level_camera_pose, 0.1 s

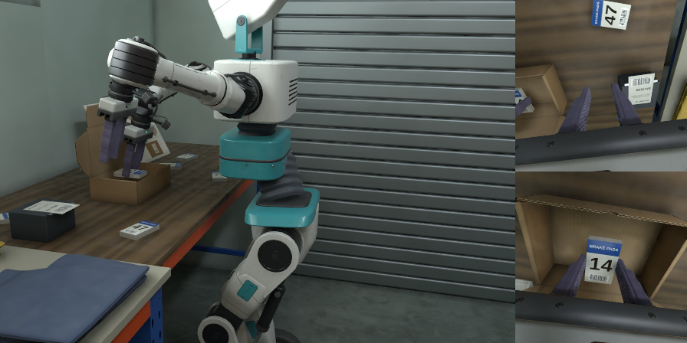R -426 406 1535, -25 97 7, -24 0 -97, 55. L -403 287 1241, -25 97 5, -21 0 -98, 40. Base. Camera 483, 1 25 97, 100 -3 0
R393601634475597507476500403055 L399572560475597505479500402040 B500500500

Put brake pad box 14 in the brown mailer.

R394611634475597507476500403053
